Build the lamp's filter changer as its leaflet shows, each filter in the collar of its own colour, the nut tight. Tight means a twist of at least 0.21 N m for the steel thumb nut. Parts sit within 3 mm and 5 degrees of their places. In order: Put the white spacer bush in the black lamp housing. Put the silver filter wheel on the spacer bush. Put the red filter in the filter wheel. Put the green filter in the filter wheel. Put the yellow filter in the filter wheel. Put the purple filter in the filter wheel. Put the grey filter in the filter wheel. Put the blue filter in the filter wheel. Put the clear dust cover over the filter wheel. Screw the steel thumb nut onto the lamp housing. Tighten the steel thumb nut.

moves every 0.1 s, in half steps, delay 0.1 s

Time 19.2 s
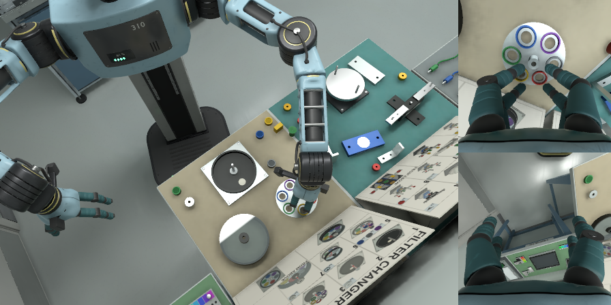C565 R394690297500600500596500527112t519434631i519566631m481566631r481434631e334646344 L530737320500600500541500591029t519523631i519478631m481477631r481522631e525666395

L498524504t500489500i500510500
L498516504t500495500i500505500m500506500r500495500
L499508502t500495500i500505500m500506500r500495500
Lt500500499i500499500m500506500r500495500
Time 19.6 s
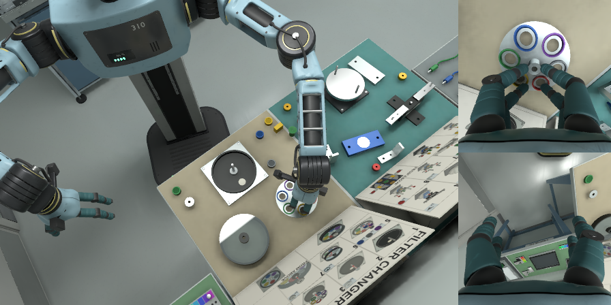C565 R394690297500600500596500527112t519434631i519566631m481566631r481434631e334646344 L529741320500600500541500591017t519516631i519483631m481483631r481517631e524668394

Lt500496498i500505498m500504498r500496498
Lt500491497i500514495m500512495r500488495
Lt500485494i500523489m500519490r500481490
Lt500484493i500525488m500519490r500481490
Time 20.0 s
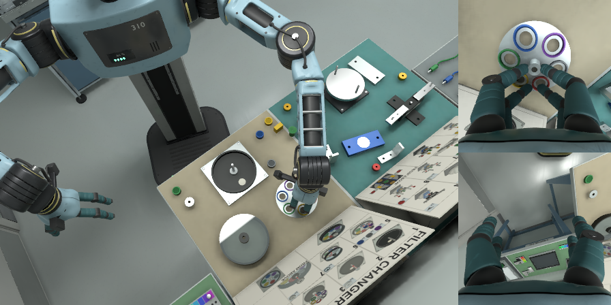C565 R394690297500600500596500527112t519434631i519566631m481566631r481434631e334646344 L530742320500600500541500591014t519514631i519484631m481491629r481510629e524668394

L494488504498502499500t500484493i500525488r500486493
L488468507500504500500m500513493
L469446514500514500500
L447432523500528500500
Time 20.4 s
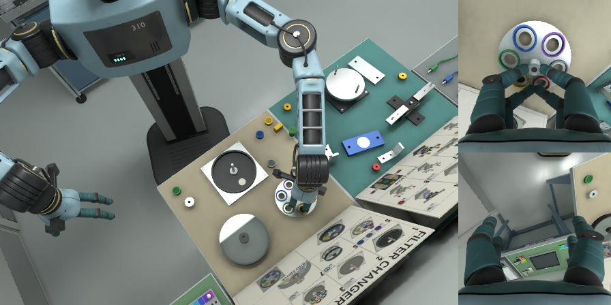C565 R394690297500600500596500527112t519434631i519566631m481566631r481434631e334646344 L529739320500600500542500591013t519514630i519485631m481495627r481506627e525667395

L421430531500540500500
L402434537500548500500e516464523
L391440543502550501500e511468519
L384446546502552501500e506470512
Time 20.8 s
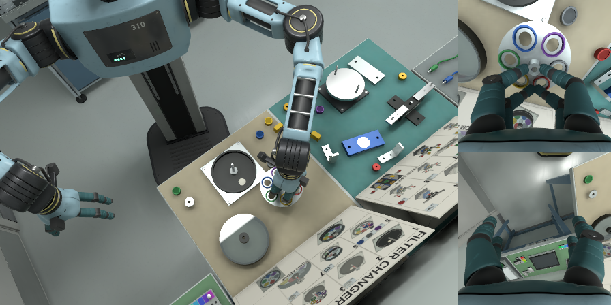C565 R394690297500600500596500527112t519434631i519566631m481566631r481434631e334646344 L516728325501600499561500579013t519514630i519485631m481495627r481506627e528662400

L381456549502552501500e502480505
L379462548502552501500e495484496
L382474547501552503500e492486489
L390488544503552504500
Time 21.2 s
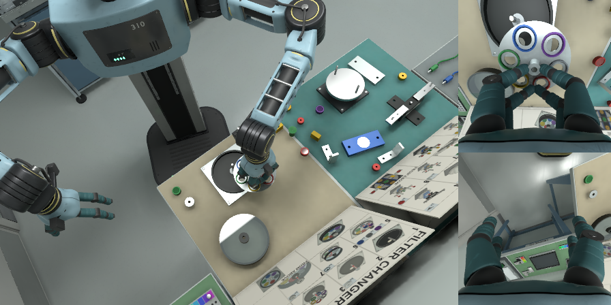C565 R394690297500600500596500527112t519434631i519566631m481566631r481434631e334646344 L494720334501600499584500554013t519514630i519485631m481495627r481506627e529657402

L411502537503548504500
L439516526502538501500
L464520514502524501500
L484514506502512501500
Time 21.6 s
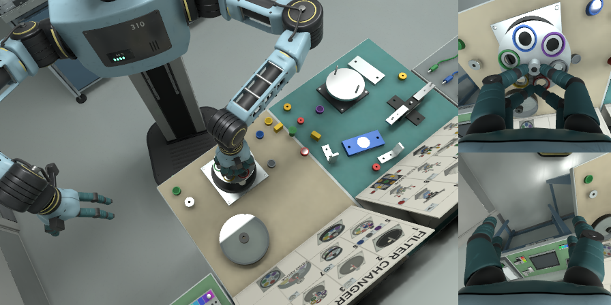C565 R394690297500600500596500527112t519434631i519566631m481566631r481434631e334646344 L482722338501600500594500533013t519514630i519485631m481495627r481506627e528657399

L494504504
hold
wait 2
L499504502500504500500
L499508502500506500500
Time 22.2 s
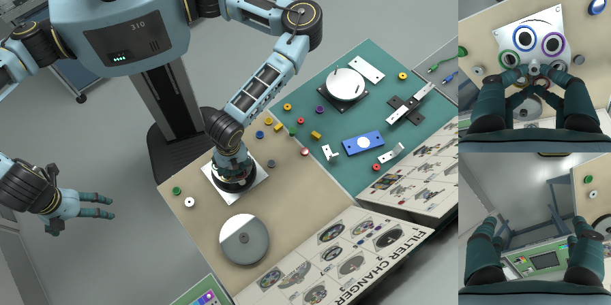C565 R394690297500600500596500527112t519434631i519566631m481566631r481434631e334646344 L481723339500600500595500531013t519514630i519485631m481495627r481506627e527657399

L499512502500506500500
L499510502
L499510502
L501510503
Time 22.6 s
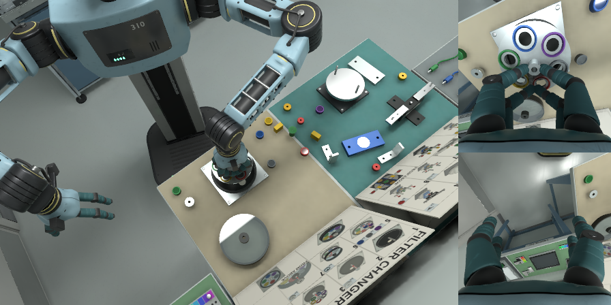C565 R394690297500600500596500527112t519434631i519566631m481566631r481434631e334646344 L481725338500600500596500529013t519514630i519485631m481495627r481506627e527658398

hold
hold
hold
hold
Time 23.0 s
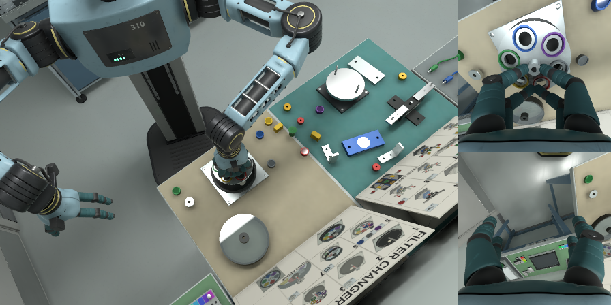C565 R394690297500600500596500527112t519434631i519566631m481566631r481434631e334646344 L481726339500600500596500529013t519514630i519485631m481495627r481506627e527658398

L499522502
L499544502
L499556502
L499552502t500489496i500520491m500510495r500490495
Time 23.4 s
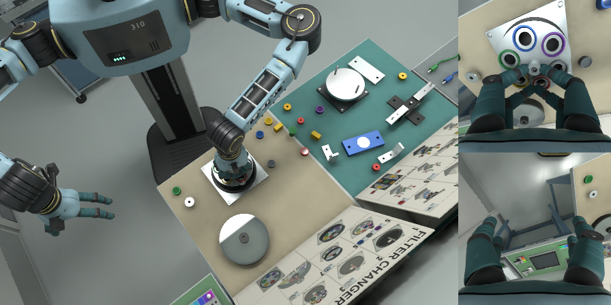C565 R394690297500600500596500527112t519434631i519566631m481566631r481434631e334646344 L481731339500600500596500529013t519514630i519485631m481495627r481506627e527660398

L499538502t500496499i500507498m500503499r500497499
L498522504t500501500i500499500m500499500r500501500
L498508504t500503500i500497500m500497500r500503500
L498502504t500505500i500495500m500495500r500505500
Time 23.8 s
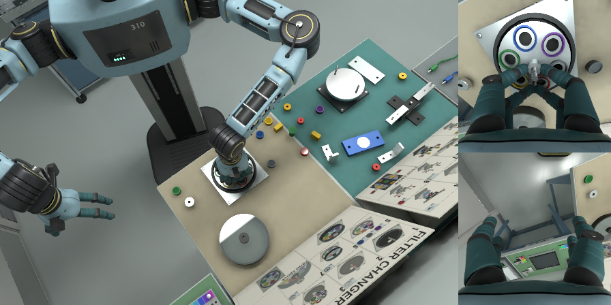C565 R394690297500600500596500527112t519434631i519566631m481566631r481434631e334646344 L481737338500600500596500529017t519516631i519483631m481493628r481508628e527663397

Lt500507500i500494500m500490502r500510502
Lt500505500i500496500m500489503r500511503
Lm500490503r500510503
Lm500493502
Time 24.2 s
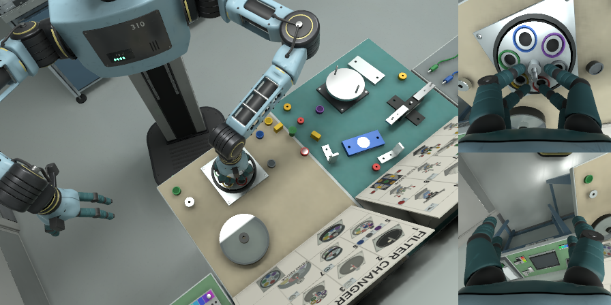C565 R394690297500600500596500527112t519434631i519566631m481566631r481434631e334646344 L481737339500600500596500529028t519522631i519478631m481483630r481518630e527663397

L499488502t500502500i500498500m500494501r500506501
L499466502m500495500
L509444504
L524426509500498500500m500498500r500502500
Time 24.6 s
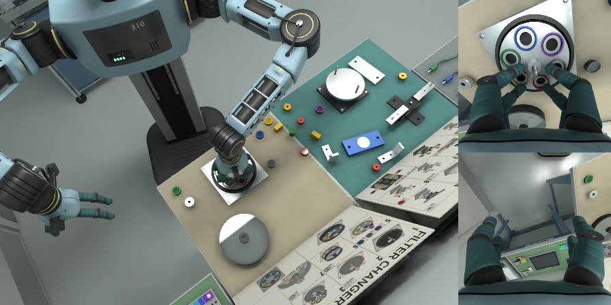C565 R394690297500600500596500527112t519434631i519566631m481566631r481434631e334646344 L481734339500600500596500529031t519524631i519477631m481477631r481522631e527662397

L552434516500494500500
L583456527500492500500
L609486532500490500500e536494568
L620508536500490500500
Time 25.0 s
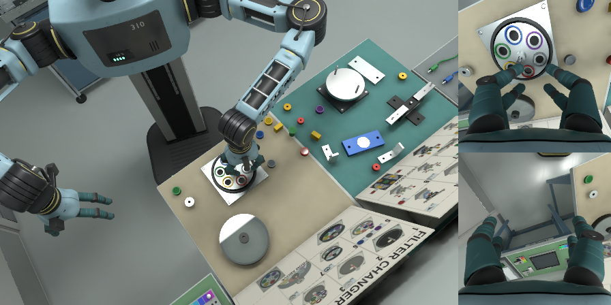C565 R394690297500600500596500527112t519434631i519566631m481566631r481434631e334646344 L490725341500600500595500532032t519524631i519476631m481476631r481524631e531659404

L622520537500492500500
L619526538501492498500
L619530538501492498500
L618534537501490498500
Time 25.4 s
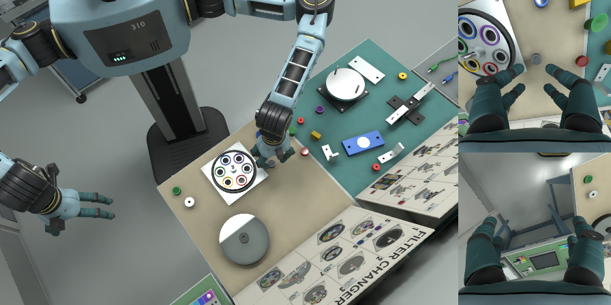C565 R394690297500600500596500527112t519434631i519566631m481566631r481434631e334646344 L514729347499600500593501537032t519524631i519476631m481476631r481524631e538661420

L612534534501490498500
L602534532501492498500
L583530527501492498500
L559524520499494497500
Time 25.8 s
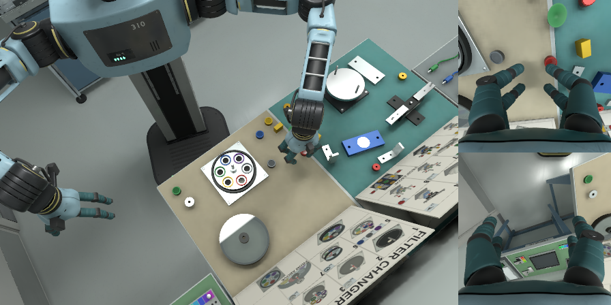C565 R395690297500600500596500527112t519434631i519566631m481566631r481434631e334646344 L532735352499600500591501542032t519524631i519476631m481476631r481524631e539663427

L536518513
hold
L505502503500498500500
hold
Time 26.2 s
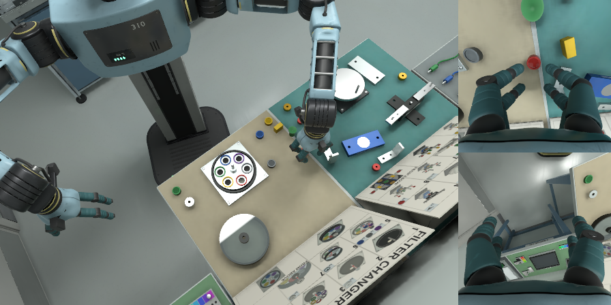C565 R394690297500600500596500527112t519434631i519566631m481566631r481434631e334646344 L537737354500600500590500543032t519524631i519476631m481476631r481524631e539664429

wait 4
L497498501
hold
hold
L496512500
L496524498
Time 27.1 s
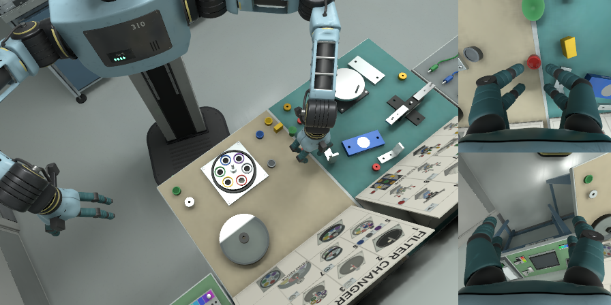C565 R394690297500600500596500527112t519434631i519566631m481566631r481434631e334646344 L536737354500600500590500544032t519524631i519476631m481476631r481524631e539664428

L496532498
L498530499t500496500i500505500m500505500r500495500
L497524501
L498516504t500496500i500505500
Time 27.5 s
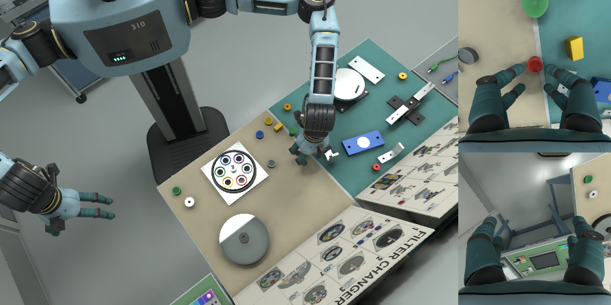C565 R394690297500600500596500527112t519434631i519566631m481566631r481434631e334646344 L536742353500600500590500544031t519523631i519477631m481477631r481523631e539665427

L498508504t500496500i500505500m500505500r500495500
Lt500498500i500501500m500504500r500496500
Lt500497499i500507498m500505498r500495498
Lt500493497i500513495m500510496r500490496
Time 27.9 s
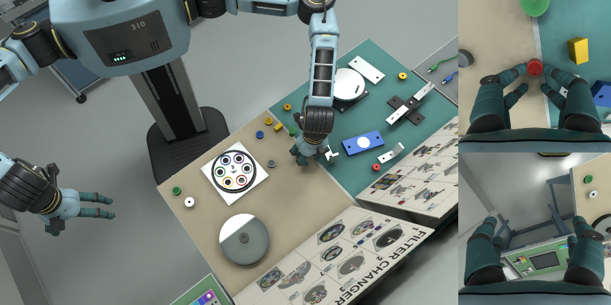C565 R394690297500600500596500527112t519434631i519566631m481566631r481434631e334646344 L536744353500600500590500544023t519519631i519481632m481483631r481517631e539666427

Lt500490496i500518493m500513494r500487494
hold
L494488499t500490497i500517493m500508497r500492497e500492496
L487472496m500504499r500496499e501484494
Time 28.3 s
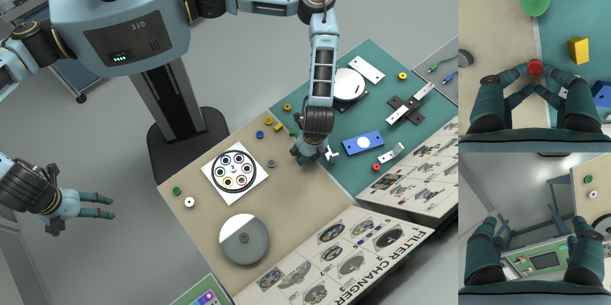C565 R395690297500600500596500527112t519434631i519566631m481566631r481434631e334646344 L536744353500600500590500544021t519518630i519482631m481493626r481507626e539665427

L465460485e498484486
L440458473
L414462461
L398470453
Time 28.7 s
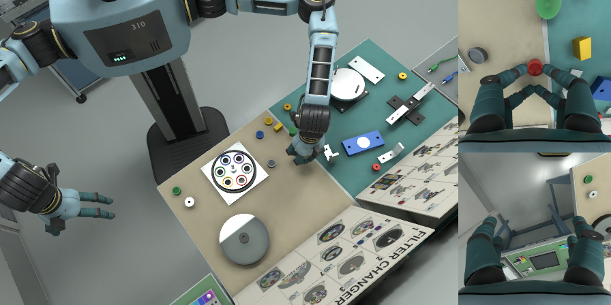C565 R395690298500600500596500527112t519434631i519566631m481566631r481434631e334646344 L530738350500600500590500544020t519519630i519482631m481494627r481506627e538663423

L391476450
L387482448
L387486448
L387490450
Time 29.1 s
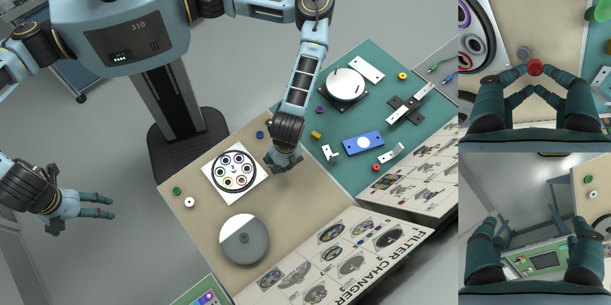C565 R394690297500600500596500527112t519434631i519566631m481566631r481434631e334646344 L512734342500600500590500544020t519519630i519482631m481494627r481506627e535662411

L392492452e459494420
L400496454
L418498463498502499500
L440502473
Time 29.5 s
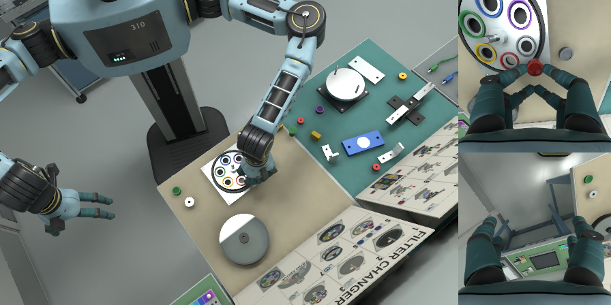C565 R394690297500600500596500527112t519434631i519566631m481566631r481434631e334646344 L494733333500600500590500544020t519519630i519482631m481493627r481506627e527661398

L460502485
L481502493
hold
L499500502499500502500
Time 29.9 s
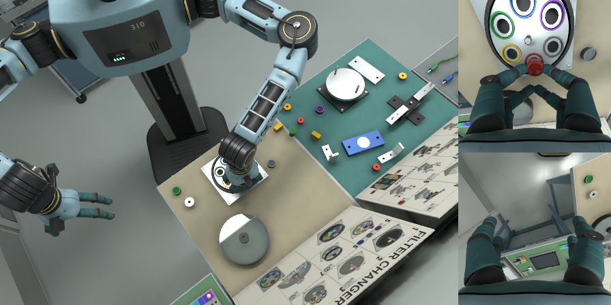C565 R394690297500600500596500527112t519434631i519566631m481566631r481434631e334646344 L487734330501600500590499543020t519519630i519482631m481493627r481506627e525662395

hold
hold
hold
hold
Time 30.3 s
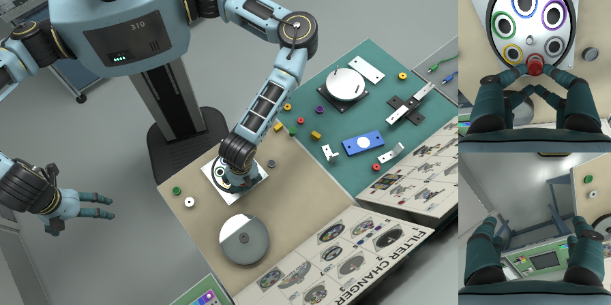C565 R394690297500600500596500527112t519434631i519566631m481566631r481434631e334646344 L487734330500600500590500543020t519519630i519482631m481493627r481506627e525662395

L501498503
hold
hold
L501500503
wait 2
L499508502
L499516502
L497518501
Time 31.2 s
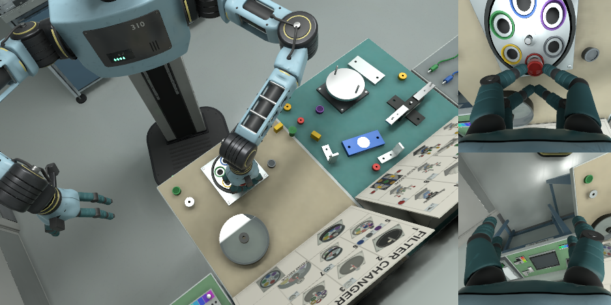C565 R394690297500600500596500527112t519434631i519566631m481566631r481434631e334646344 L488735330500600500590500543020t519519630i519482631m481493627r481506627e525662395

L499514502t500492498i500513496m500503499r500497499
L499508502t500497500i500504499m500501500r500499500
Lt500501500i500499500m500499500r500501500
Lt500503500i500497500m500497500r500503500
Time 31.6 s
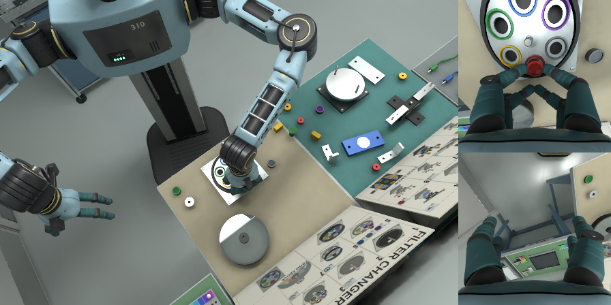C565 R394690297500600500596500527112t519434631i519566631m481566631r481434631e334646344 L487737330500600500590500543022t519519631i519481631m481493627r481507627e525663395

Lt500505499i500495499m500495500r500505500
Li500496500
Lt500502500m500491502r500509502
Lm500490503r500510503
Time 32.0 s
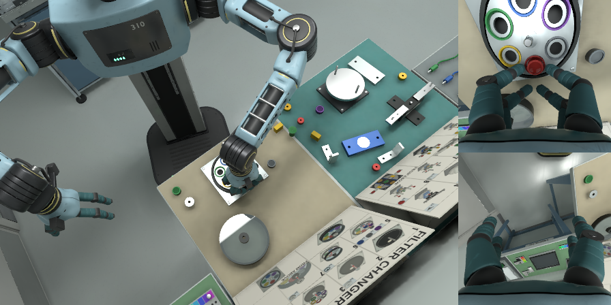C565 R394690297500600500596500527112t519434631i519566631m481566631r481434631e334646344 L487737330500600500590500543031t519524630i519477631m481489627r481511627e525663395

Lm500490503r500510503
Lm500492502r500508502
hold
hold
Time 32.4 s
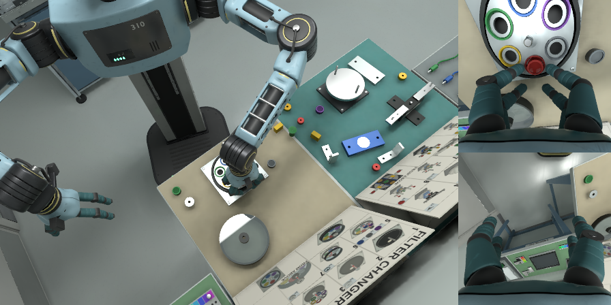C565 R394690297500600500596500527112t519434631i519566631m481566631r481434631e334646344 L487737330500600500590500543031t519524631i519477631m481478630r481522630e525663395

hold
L490484502500506500500
L473472500500514500500
L443466495500530500500
L413474491500546500500
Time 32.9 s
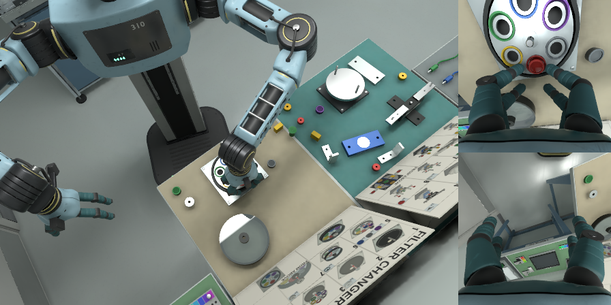C565 R394690297500600500596500527112t519434631i519566631m481566631r481434631e334646344 L485735330500600500592500539031t519524631i519477631m481477631r481523631e524662394

L388484488500558500500
L375492487500564500500
L371500487500564500500
L370504488500564500500e421502442
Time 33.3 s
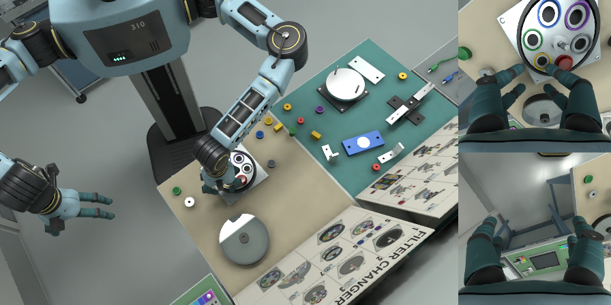C565 R394690297500600500596500527112t519434631i519566631m481566631r481434631e334646344 L467732328500600500600500507031t519524631i519477631m481477631r481523631e514662384

L371510491499564502500
L373512492499564502500
L383516494499562502500
L400516496497556501500
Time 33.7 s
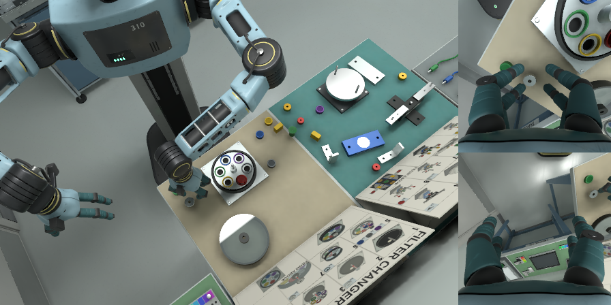C565 R394690297500600500596500527112t519434631i519566631m481566631r481434631e334646344 L448734326500600501597500474031t519524631i519477631m481477631r481523631e503663377

L428516498497546501500
L455514501497534501500
L479508503499520502500
L494504504499510502500
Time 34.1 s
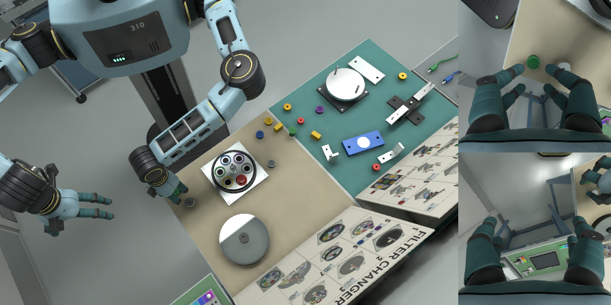C565 R394690297500600500596500527112t519434631i519566631m481566631r481434631e334646344 L433737326500600500584500446031t519524631i519477631m481477631r481523631e491666372

L501500503
hold
hold
hold
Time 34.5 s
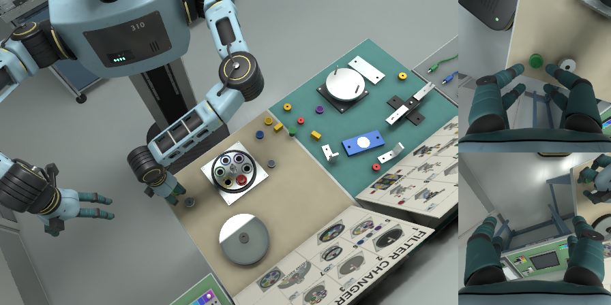C565 R394690297500600500596500527112t519434631i519566631m481566631r481434631e334646344 L433737326500600500583500444031t519524631i519477631m481477631r481523631e491666372

hold
hold
L504498502
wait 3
L501512503
L504526502
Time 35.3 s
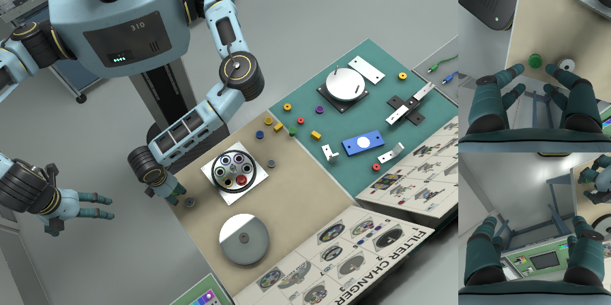C565 R394690297500600500596500527112t519434631i519566631m481566631r481434631e334646344 L433737326500600500583500444031t519524631i519477631m481477631r481523631e492666373

L504534502
L504532502t500496501i500505500m500504501r500496501
L502524501
L501516503t500496500i500505500m500504500r500496500
